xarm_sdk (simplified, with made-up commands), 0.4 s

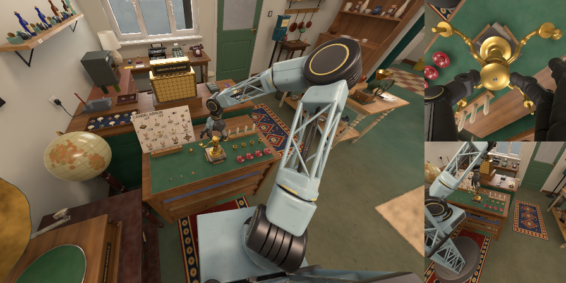R 648 80 211, 1 -1 -100, 57 82 0, 47, tips 0 -37 175, 30 95 176, 0 34 178, -30 100 174. Base. Head -8 49. Camera 18 193 909, 65 -9 -75, -14 -99 0
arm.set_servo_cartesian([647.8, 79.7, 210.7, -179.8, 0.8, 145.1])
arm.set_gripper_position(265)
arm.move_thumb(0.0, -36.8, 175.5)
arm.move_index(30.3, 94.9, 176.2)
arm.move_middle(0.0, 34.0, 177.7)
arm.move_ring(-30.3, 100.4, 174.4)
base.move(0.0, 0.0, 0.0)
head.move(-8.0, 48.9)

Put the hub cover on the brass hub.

arm.set_servo_cartesian([648.0, 79.6, 203.2, -179.8, 0.8, 145.0])
arm.set_gripper_position(182)
arm.move_thumb(0.0, -32.8, 175.0)
arm.move_index(30.3, 95.1, 176.1)
arm.move_middle(0.0, 28.0, 176.7)
arm.move_ring(-30.3, 100.0, 174.6)
head.move(-8.1, 48.9)
